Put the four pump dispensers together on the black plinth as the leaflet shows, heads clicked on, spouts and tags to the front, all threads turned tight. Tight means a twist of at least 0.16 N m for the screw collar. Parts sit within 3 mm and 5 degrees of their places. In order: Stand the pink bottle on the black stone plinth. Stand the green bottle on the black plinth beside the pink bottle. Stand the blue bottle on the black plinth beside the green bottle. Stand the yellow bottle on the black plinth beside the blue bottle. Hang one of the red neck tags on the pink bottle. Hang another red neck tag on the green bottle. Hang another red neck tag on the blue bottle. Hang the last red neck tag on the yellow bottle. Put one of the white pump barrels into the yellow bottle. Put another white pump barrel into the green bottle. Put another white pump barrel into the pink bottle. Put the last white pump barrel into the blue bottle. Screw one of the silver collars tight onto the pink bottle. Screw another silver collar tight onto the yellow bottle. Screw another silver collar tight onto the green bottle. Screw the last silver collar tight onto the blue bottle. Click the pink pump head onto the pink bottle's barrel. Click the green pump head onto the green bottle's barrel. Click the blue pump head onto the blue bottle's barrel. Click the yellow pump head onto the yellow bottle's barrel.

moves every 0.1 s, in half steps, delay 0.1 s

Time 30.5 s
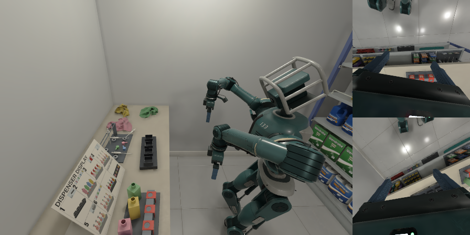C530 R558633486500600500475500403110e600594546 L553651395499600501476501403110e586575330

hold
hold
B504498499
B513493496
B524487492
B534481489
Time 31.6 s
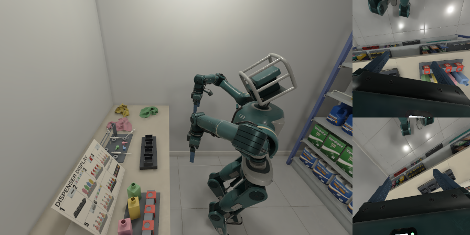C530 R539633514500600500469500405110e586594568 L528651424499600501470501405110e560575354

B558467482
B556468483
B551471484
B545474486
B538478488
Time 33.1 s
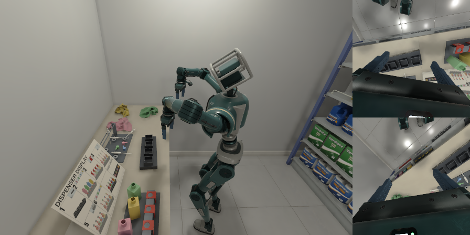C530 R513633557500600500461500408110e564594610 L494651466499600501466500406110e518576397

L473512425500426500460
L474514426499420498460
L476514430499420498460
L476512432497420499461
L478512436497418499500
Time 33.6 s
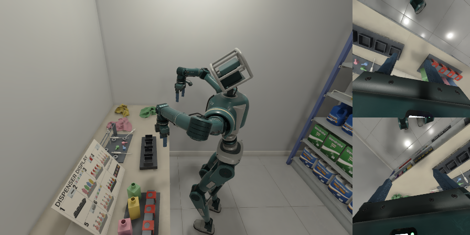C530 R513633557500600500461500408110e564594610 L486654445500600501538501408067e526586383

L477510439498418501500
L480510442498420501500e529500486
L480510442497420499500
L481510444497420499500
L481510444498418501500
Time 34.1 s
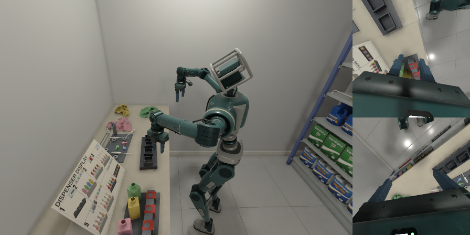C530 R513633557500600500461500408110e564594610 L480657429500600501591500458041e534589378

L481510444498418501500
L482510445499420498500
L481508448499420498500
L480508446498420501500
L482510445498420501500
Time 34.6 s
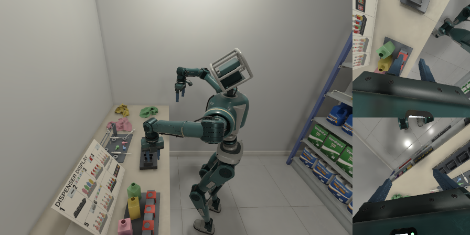C530 R513633557500600500461500408110e564594610 L475659415500600501595500531041e538585378

L483510447497418499500
L483510447497418499500
L481510448498420501500e496482512
L482508445498420501500
L483508447497420499500
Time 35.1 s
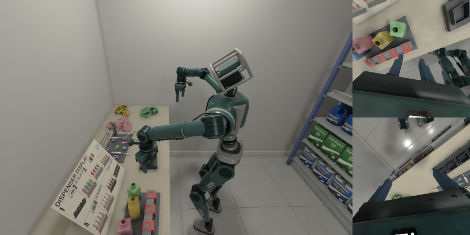C530 R513633557500600500461500408110e564594610 L470662401500600501548500587041e538582380

L483510447497420499500
L482510445498418501500
L481510444498418501500
L481510444498420501500
L480510442497420499500
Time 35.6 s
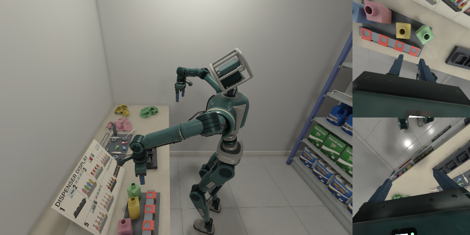C530 R513633557500600500461500408110e564594610 L465664386500600500476500597041e535580383

L478510440497420499500
L478510440498420501500
L479510437498420501500
L478512436497418499500
L476512432497418499500
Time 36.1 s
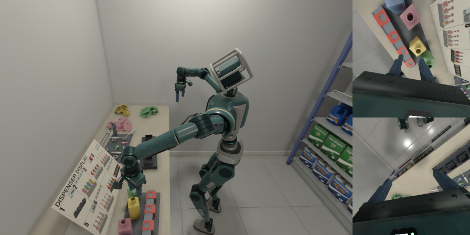C530 R513633557500600500461500408110e564594610 L459667370500600500416500555041e528584384

L475514428498420501500
L474520422498420501500
L474526422497424499500
L481536444497448499500
L491538470498474501500
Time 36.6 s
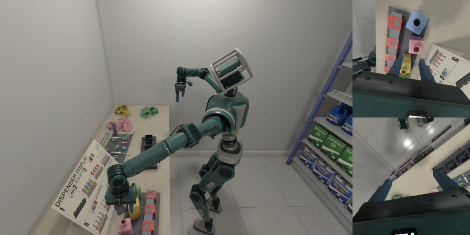C530 R513633556500600500461500408110e564594610 L452672351501600501401501487041e517597385

L497524488
L500508496
hold
hold
hold
L492516503499498503500
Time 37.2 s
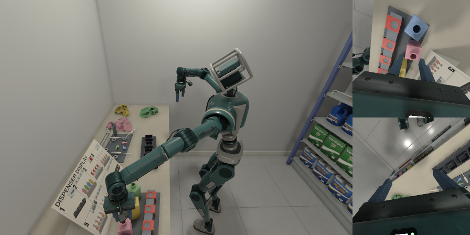C530 R513633557500600500461500408110e564594610 L451677349500600500402500481041e514602385

L488534503500498504500
L491546501500498504500
L494546499
L497538499
L500526500
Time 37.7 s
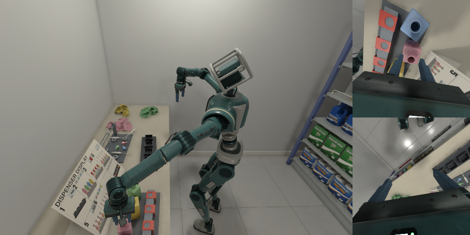C530 R513633556500600500461500408110e564594610 L449685349498600501402498479041e512607386

L500514500
hold
hold
L500498500500500500474
hold
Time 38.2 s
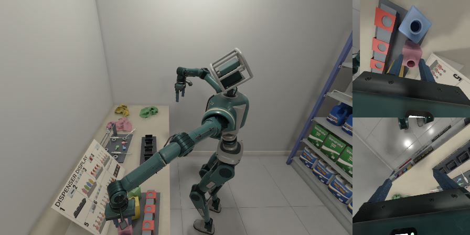C530 R513633557500600500461500408110e564594610 L449689349497600500402497479041e511609386

hold
hold
hold
hold
L500500500500500500492
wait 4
L500472500500504500500
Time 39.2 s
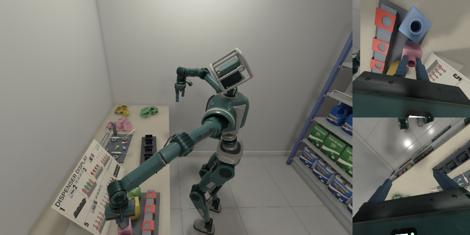C530 R513633557500600500461500408110e564594610 L449689349497600500402498479023e511609386

L498442501500508500500
L499414503500522500500
L499398503500538500500
L499388503499550498500e518460498
L501390509499556498500
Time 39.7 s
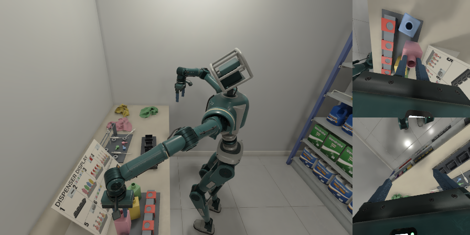C530 R513633557500600500461500408110e564594610 L449669349497600500400497500023e515601385

L502402532501560497500
L503418560501564497500
L505448587500566500500
L507476604500568500500
L509494611502572499500
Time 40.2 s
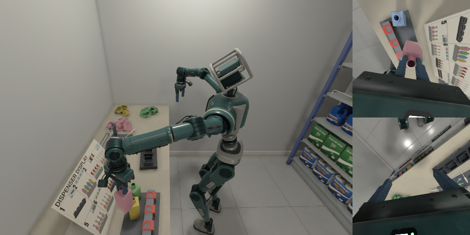C530 R513633557500600500461500408110e564594610 L450648364497600500416498555023e522588385

L508498613502574499500
L508500613502576499500
L508500613502578499500
L508500613502578499500
L507500612502578499500
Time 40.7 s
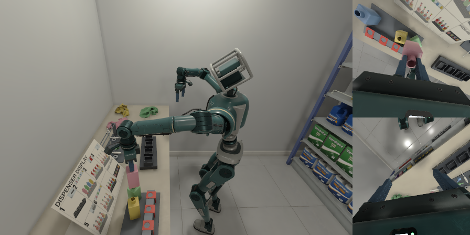C530 R513633557500600500461500408110e564594610 L453648394499600500471500596023e528581386

L507500612502578499500
L509500611502576499500
L510498612502574499500
L508498613502574499500
L507500612502574499500
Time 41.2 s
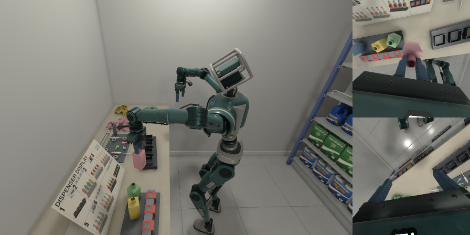C530 R513633556500600500461500408110e564594610 L456648423499600500541501591023e523578390

L507500612502570499500
L507500612502566499500
L506506610502564499500
L506526603503560501500
L505550587503556501500
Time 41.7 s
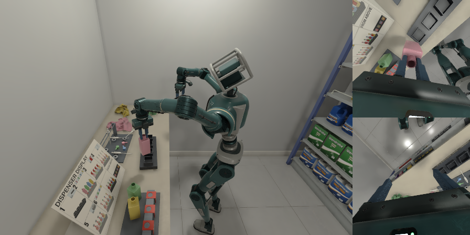C530 R513633557500600500461500408110e564594610 L459649453500600499587500549023e514575403

L503580553502552499500
L500596519502544499500
L498586501502528499500
L501560497500512500500
L501530497
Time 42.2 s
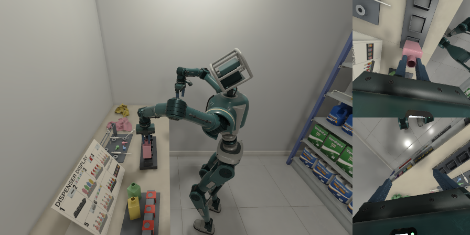C530 R513633556500600500461500408110e564594610 L459669462500600500599500513023e504580411

hold
hold
L500500500
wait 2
L501508502502500499500
L504516502503502501500
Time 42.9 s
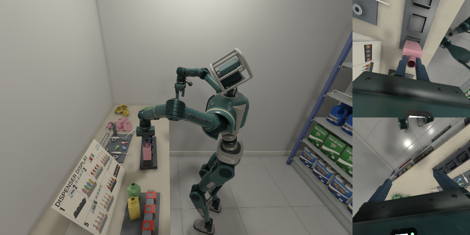C530 R513633557500600500461500408110e564594610 L459672462500600500599500513023e502582411

L504516502
L504512502
hold
hold
L500506500
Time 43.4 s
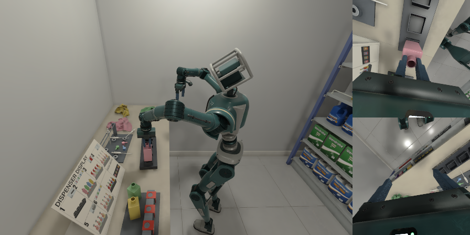C530 R513633557500600500461500408110e564594610 L460675463500600501599500513023e502583411

L500512500
L502516499
L500514500
L500508500
hold
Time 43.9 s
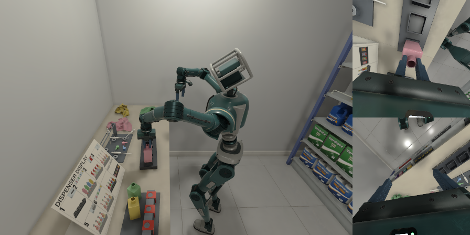C530 R513633557500600500461500408110e564594610 L460678463500600501599500513023e501584412

hold
L500512500
L500524500
L500528500
L500522500500500500515
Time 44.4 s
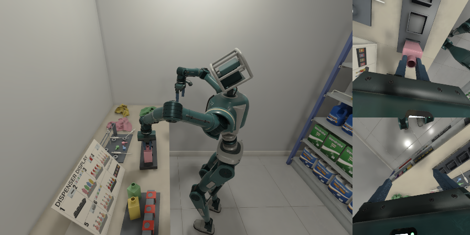C530 R513633557500600500461500408110e564594610 L460681463500600501599500513023e500585413

L500512500
hold
hold
hold
hold
L500476496
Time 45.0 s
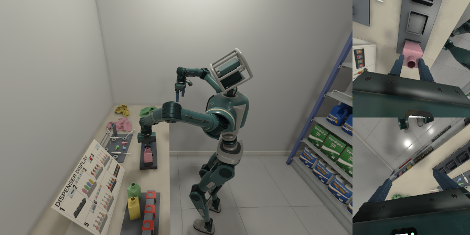C530 R513633557500600500461500408110e564594610 L460683463500600501599500513038e499586413

L497452488
L495448458502502499500
L490462425502504499504
L485478403499506498500
L484490396499506498500
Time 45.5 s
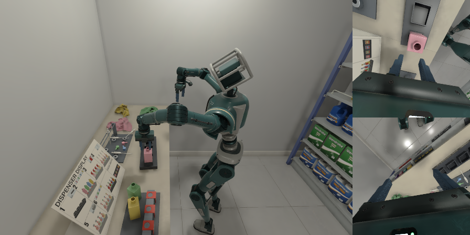C530 R513633557500600500461500408110e564594610 L458673452500600502599500511042e505584405

L486496395499508498500
L486498395498508501500
L484498396498508501500e535538447
L484498396499508498500
L484498396499508498500
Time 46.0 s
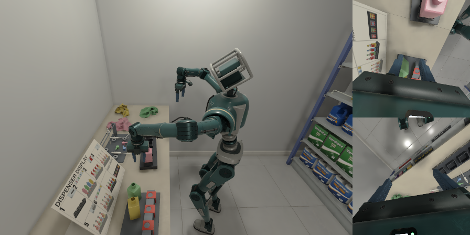C530 R513633557500600500461500408110e564594610 L454672424500600501600500504042e515592388

L484498396497506499500
L485504398497506499500
L485512405
L491524437500502500500
L496532472
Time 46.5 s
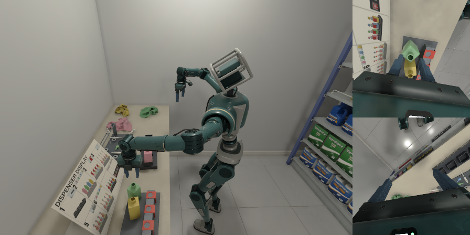C530 R513633556500600500461500408110e564594610 L449673398500600501600500499042e521601381

L500524493498502501500
L499508498
hold
hold
hold
L503516501
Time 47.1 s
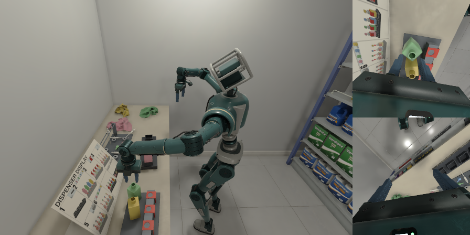C530 R513633557500600500461500408110e564594610 L449677396500600500600500498042e520603380

L506534498499498503500
L507546496
L503544498
L500534500
L498522501
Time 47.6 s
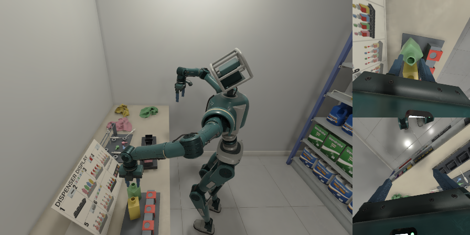C530 R513633556500600500461500408110e564594610 L450686395499600500600501499042e520605380

L500512500
hold
hold
L500500500500500500474
hold
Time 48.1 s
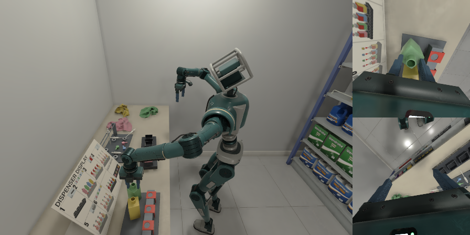C530 R513633557500600500461500408110e564594610 L450688395498600500600502499041e519606380

hold
hold
hold
hold
L500500500500500500492
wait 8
L500474500500502500500
L500444500500506500500
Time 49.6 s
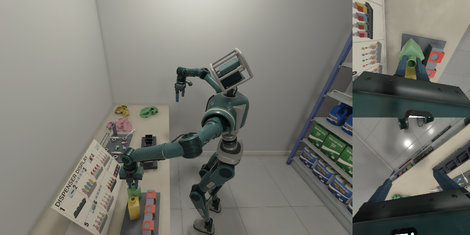C530 R513633557500600500461500408110e564594610 L450688395498600500600502499023e519606380

L498416501500516500500
L498402501500528500500e518490491
L498392501500538500500
L500392500501544497500
L499392503501546497500
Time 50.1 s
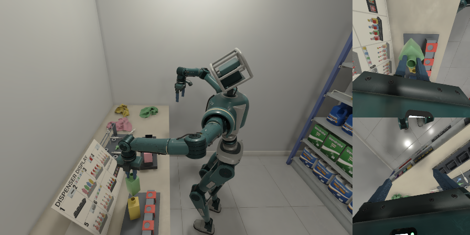C530 R513633557500600500461500408110e564594610 L450667395498600500598502480023e524603378

L499396513499548498500
L502408537500550500500
L504424562500554500500
L505454587499556498500
L507480600499558498500
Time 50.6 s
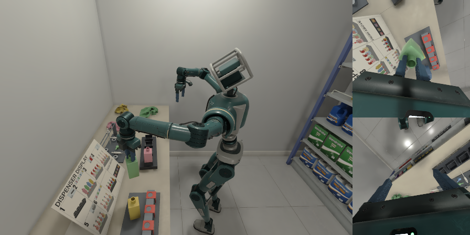C530 R513633556500600500461500408110e564594610 L451641403498600500579501438023e524592382

L506496606502558499500
L507498607503558501500
L507498607502560499500
L507498607502560499500
L507500607502560499500
